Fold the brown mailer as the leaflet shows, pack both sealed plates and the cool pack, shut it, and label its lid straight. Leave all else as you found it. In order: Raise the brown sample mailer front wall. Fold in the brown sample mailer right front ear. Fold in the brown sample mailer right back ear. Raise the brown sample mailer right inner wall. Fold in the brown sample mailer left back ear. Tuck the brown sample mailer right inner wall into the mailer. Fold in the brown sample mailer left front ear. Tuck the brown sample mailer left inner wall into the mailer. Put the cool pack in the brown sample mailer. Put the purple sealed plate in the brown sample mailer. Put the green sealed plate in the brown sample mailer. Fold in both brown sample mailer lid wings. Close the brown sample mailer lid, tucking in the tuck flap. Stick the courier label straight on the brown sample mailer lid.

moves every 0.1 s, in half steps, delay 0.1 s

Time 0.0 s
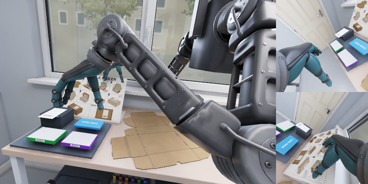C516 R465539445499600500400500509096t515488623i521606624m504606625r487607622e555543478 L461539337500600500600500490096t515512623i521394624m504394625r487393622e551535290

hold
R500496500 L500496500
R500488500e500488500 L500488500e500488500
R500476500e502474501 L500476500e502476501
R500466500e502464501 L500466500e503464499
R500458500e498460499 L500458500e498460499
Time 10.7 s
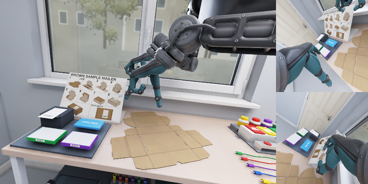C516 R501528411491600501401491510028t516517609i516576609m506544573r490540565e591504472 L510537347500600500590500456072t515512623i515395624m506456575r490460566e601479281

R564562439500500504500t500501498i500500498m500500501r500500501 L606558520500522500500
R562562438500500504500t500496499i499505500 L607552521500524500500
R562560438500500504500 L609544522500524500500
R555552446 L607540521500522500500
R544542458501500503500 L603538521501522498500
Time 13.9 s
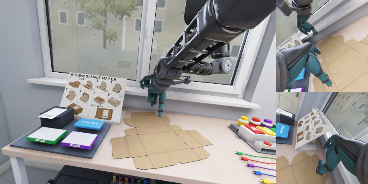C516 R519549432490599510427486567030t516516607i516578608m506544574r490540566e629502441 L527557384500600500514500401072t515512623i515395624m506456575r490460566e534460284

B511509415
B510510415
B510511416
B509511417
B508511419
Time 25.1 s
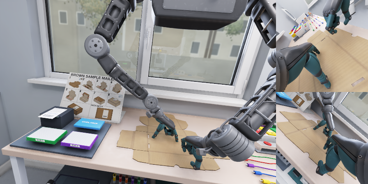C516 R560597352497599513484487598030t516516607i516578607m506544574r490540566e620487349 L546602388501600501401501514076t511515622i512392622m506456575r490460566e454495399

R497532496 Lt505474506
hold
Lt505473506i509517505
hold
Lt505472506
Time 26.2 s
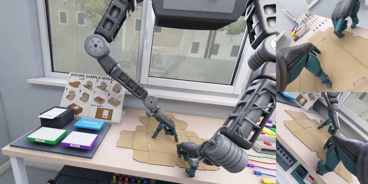C516 R557602351498599514484486598030t516516607i516578607m506544574r490540566e609489353 L546601389501600501401501514076t514515622i516392623m506456575r490460566e454495400

Lt505470506
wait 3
Lt505469505
hold
Li506517505
Lt506469505
R504500497
R504502497 Lt506469505i506517505
R504502497
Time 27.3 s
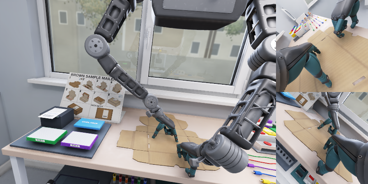C516 R557602351498599514484486598030t516516607i516578607m506544574r490540566e610489353 L546601389500600501401500514075t515514622i516392623m506456575r490460566e454495400

R503502499 Lt506468506
R503502499 Lt506469506
R503504499 Lt506471506
hold
R504502497
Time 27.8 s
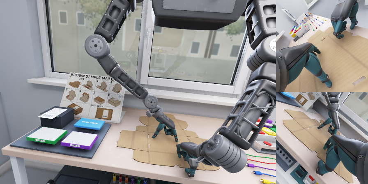C516 R557603351498599514484486598030t516516607i516578607m506544574r490540566e609490353 L546601389501600501401500514075t515514622i516392623m506456575r490460566e454495400

R503502502
R503504506
R504504509 Lt506471506i506517505
R503502511
R503502511
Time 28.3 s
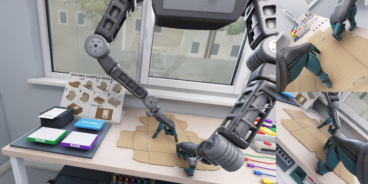C516 R557604353498599514484486598030t516516607i516578607m506544574r490540566e610490354 L546601389501600501401501514075t515514622i516392623m506456575r490460566e454495400

R503504511
Li506517505
R503502506
Lt507471505
hold
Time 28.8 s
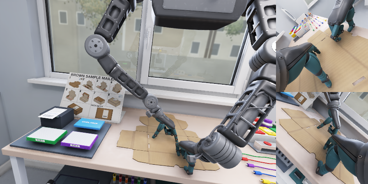C516 R557604355498599513484487598031t516515607i516578607m506544574r490540566e612490354 L546601389501600501401501514075t514514622i515392623m506456575r490460566e454495400

Rt500502499
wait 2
Rt499502499
hold
R501502507 Lt507470506
R502502513t499503499 Lt508470506
R503502520
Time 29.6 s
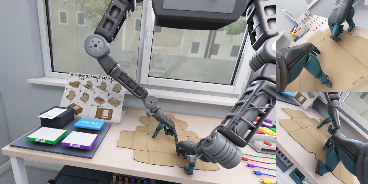C516 R557604355498599513484487598031t516515607i516578607m506544574r490540566e612490354 L546601389501600501401501514075t514515622i515392623m506456575r490460566e454495400

R503502527 Lt508471506
R503502531t498504498
R503496531t497505498
R502486529t496507497 Lt509471506
R501474531
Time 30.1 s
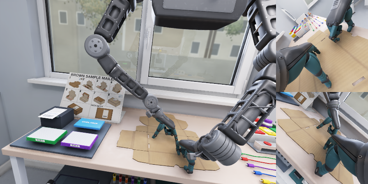C516 R558603356498599512484488598035t519511609i516578607m506544574r490540566e615490353 L546601389501600501401501514075t513515622i514392623m506456575r490460566e454495400

R503466536t495510495 Lt510471506i508516505
R503464548t494511494
R504464559t494512493
R507470570t493513492 Lt511470506
R513480580 Li509516505
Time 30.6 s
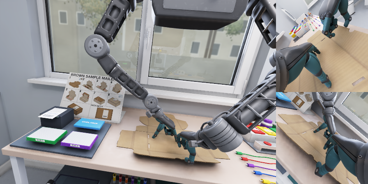C516 R557594359497599511483489598035t518511609i516578607m506544574r490540566e625486349 L546601389501600501401501514075t513515622i514392623m506456575r490460566e454495400

R527496586507506499500t495510494
R545514580508508498500t496504496 Lt512470506
R558524555504506497500t497497500 Li508517505
R549514539503506499500t498496500
R539512540t500495501
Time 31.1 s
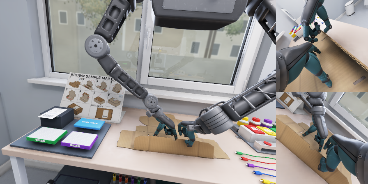C516 R564591375498599513488487598021t513525603i516578607m506544574r490540566e635485350 L546601389501600501401501515075t516514622i517392623m506456575r490460566e454495400

R530516537502504501500t500494501 Lt509470505i506517504
R520512522t501494501
Rt501494501
Rt501494500 Lt508469505i505517505
hold
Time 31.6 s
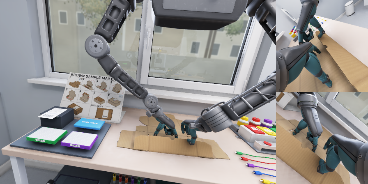C516 R569593382498599514491486599026t514520605i516578607m506544574r490540566e638485353 L546601389501600501401501515075t516514622i517392622m506456575r490460566e454495400

Rt501494500
R504504497 Li505517505
Lt508470505
hold
Lt508471505i505517505
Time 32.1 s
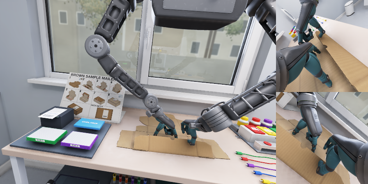C516 R570593383498599514490486599030t515516607i516578607m506544574r490540566e638485353 L546601389500600500401500515075t515514622i516391623m506456575r490460566e454495400

Lt507472505
Rt501497499 Lt507473505i504517505
hold
Rt502497499 Lt507474506
Lt507475506
hold
Lt508475506
R501500489t500499500i501492500
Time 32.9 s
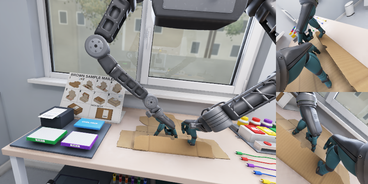C516 R570593383498599514490486599031t516515607i516578607m506544574r490540566e638485353 L546601389501600500401501515075t514515622i515393623m506456575r490460566e454495400

R500492470t500499500i501488500
R499488449t499500500i502488500 Li506516505
R499492436t500502500i500501500 Lt509474506
R507500435502498501500t500506499i500502499m500500499r500500499
R528502445504490500500m500500498r500500498
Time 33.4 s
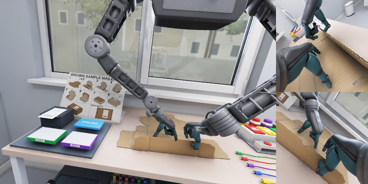C516 R570591372498599514490486599026t516516607i517569608m506544574r490540566e638484350 L546601389501600500401501515075t514515622i515393623m506456575r490460566e454495400

R550504455509482500500t500507498i500496498m500500497r500500497
R563504462511478501500t500506499i500495499m500500497r500500497 Lt509474505
R563504464510478503500t501506499i501494499m500500497
R563506473508482502500t501505501i500497502m500500503r500500503
R560508483504488500500t501502501i500497502 Lt509473505
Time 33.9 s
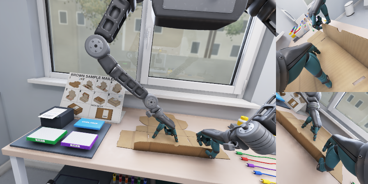C516 R583592362494597522474477594014t517525606i518564606m506544570r490540562e645482352 L546601389501600501401501515075t515515622i515393623m506456575r490460566e454495400

R554512489t501502501 Lt509472505
R544512495t500503500
R526506498500500500500t500504500 Lt509472506
Rt500506497i501494497m500500499r500500499 Lt509471506
Rt500499500i500500499
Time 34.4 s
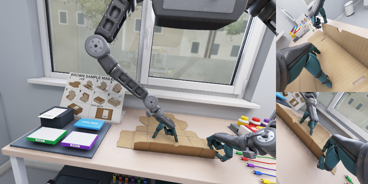C516 R594594362493597523471476593008t517530607i518563608m506544574r490540566e650481355 L546601389501600500401501515075t515515622i515393623m506456575r490460566e454495400

R501500494t500499500i500501500m500500501r500500501
Rt500499501m500500501r500500501 Lt509472506
Rt500504500i500496501
R502500497
Rt500504500
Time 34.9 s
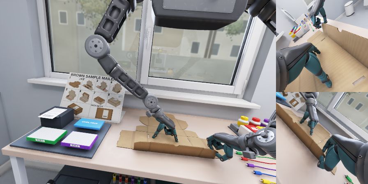C516 R593595361493597523471476593005t517532606i518560608m506544574r490540566e650481355 L546601389501600501401501515075t515514622i515393623m506456575r490460566e454495400

Rt500503500i501495500
Ri501495500
Rt500502500i501495500
Rt500498500i500499499 Lt509471505
Rt500502498i500497497m500500499r500500499
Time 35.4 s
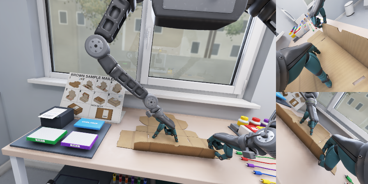C516 R593595362493597523471476593000t517536606i519554608m506544574r490540566e650481355 L546601389501600501401501515075t515514622i515393623m506456575r490460566e454495400

Rt501506496i501494495m500500497r500500497
Rt501509496i501492496 Lt509471505
Rm500500497r500500497
Ri502492496m500500497r500500497
Rt501508496i502492496m500500497r500500497 Lt509470506i506516505
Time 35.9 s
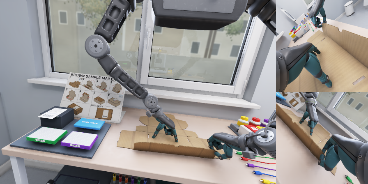C516 R593595362493597523471476593000t518536606i519553607m506544571r490540563e650481355 L546601389501600501401501515075t515514622i515392623m506456575r490460566e454495400

Rm500500497r500500497
R498498499498494499500i499491495m500500497r500500497 Lt509471506
R496496511495478497500
R492492523490462497500m500500497r500501497
R489492533490452497500
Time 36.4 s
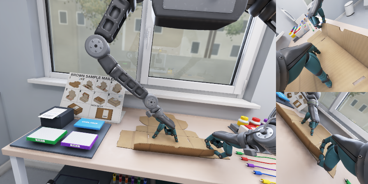C516 R593594364492598521462478590000t520535606i524552608m506544566r490540558e653481357 L546601389501600501401501515075t515514622i515393623m506456575r490460566e454495400

R485494535493446496500
R479494534497444498500m500501498r500501499
R474496531498444499500 Li506516504
R470498525498444499500
R469500519498444499500 Lt508471505
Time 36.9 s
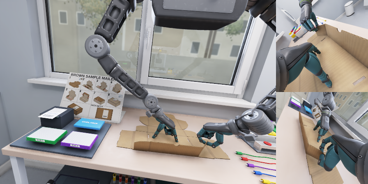C516 R588592374487598512424483563000t519536605i524551607m506545563r490542556e666478368 L546601389501600501401501515075t515514622i516393623m506456575r490460566e454495400

R465500513500444500500e509508533
R464502507500444500500e502512529
R462502499500446500500 Lt508470505i505516505
R462502495500446500500t502507498i497493495r499501500
R461502488498444499500
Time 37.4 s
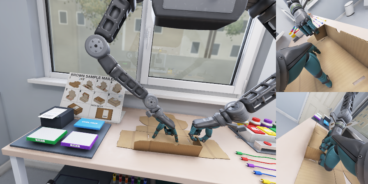C516 R577591377483598504403483519000t517538604i524551607m506545563r490542556e669480376 L546601389501600500401501515075t515514622i516392623m506456575r490460566e454495400

R462504481498444499500
R463504477499446502500e479532546 Lt508470506
R467506473499448502500e478534552
R474506472500452500500t506508497e475532541 Lt508471506
R479506472500462500500 Lt508472506
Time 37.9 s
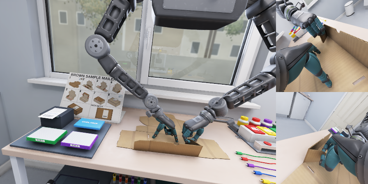C516 R568592372484599495406483470000t515537605i519553608m506545563r489543556e664487384 L546601389501600500401501515075t515514622i516392623m506456575r490460566e454495400

R489504483500478500500
hold
Lt508472506i505516505
hold
R501500498499504502500t504505499i501494496 Li504516504
R509500505499510502500t501501500i500499499 Lt508472505
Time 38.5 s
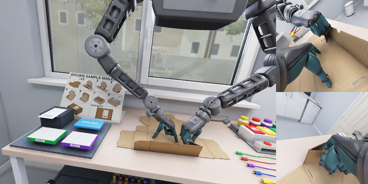C516 R566593370485599493411483457000t515536604i519553608m506545563r489543556e661490388 L546601389501600500401501515075t515514622i516393623m506456575r490460566e454495400

R516498513500518500500t500498500i500502500
R523496515500524500500t500496500i500504500
R529492514500528500500t500493501i499509500m500500501r500500501
R536488513500530500500t500481502i498520499m500499505r500498505 Lt509471505
R535478511500530500500t499479506i497520499m500498507r500499505
